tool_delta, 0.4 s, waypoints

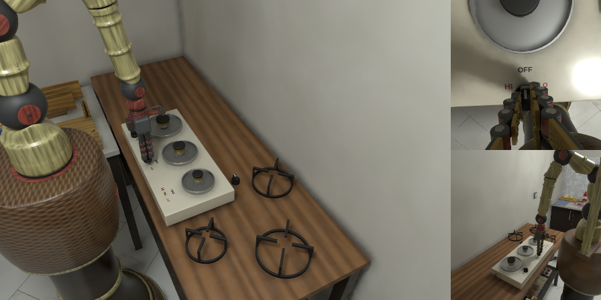R -300 879 1002, 0 100 0, 45 0 -90, 11. Base. Camera 1008, -1 66 76, 100 1 0

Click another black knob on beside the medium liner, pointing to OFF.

R504500508500500500489 B500500500
